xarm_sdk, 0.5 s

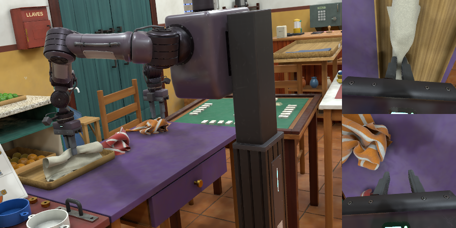R 471 -216 902, 0 0 -100, -100 0 0, 41. L 541 236 878, -6 0 -100, 100 -1 -6, 10. Base. Camera -643 1170 1341, 58 -78 -24, -81 -58 -11
right.set_servo_cartesian([470.7, -215.7, 902.1, -179.9, -0.2, -90.0])
right.set_gripper_position(317)
left.set_servo_cartesian([541.4, 236.1, 877.8, -176.3, -0.1, 89.5])
left.set_gripper_position(78)
base.move(0.0, 0.0, 0.0)

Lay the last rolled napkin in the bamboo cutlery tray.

left.set_servo_cartesian([590.8, 235.6, 872.7, -176.6, -0.1, 89.5])
left.set_gripper_position(40)
base.move(-0.2, 0.0, 0.0)
